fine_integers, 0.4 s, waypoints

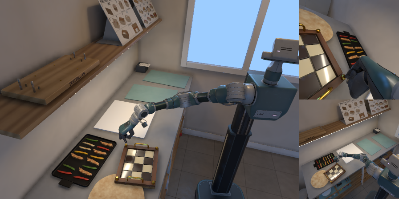R 117 -768 76, 1 0 -100, 46 -89 0, 0, tips 21 44 80, 18 48 125, 6 44 74, -10 40 66, -23 39 60. Base. Camera 1088 -586 1009, -84 -4 -53, -7 100 3
11741,-76834,7570,30500,7481,105,0,2093,4413,8016,1755,4818,12470,636,4356,7424,-1025,3982,6572,-2260,3891,5975,0,0,0

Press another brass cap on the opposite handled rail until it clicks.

12080,-76828,6230,30578,7643,23,0,2090,4424,8005,1756,4808,12481,644,4356,7500,-1023,3983,6563,-2259,3893,5968,-11,-3,-3
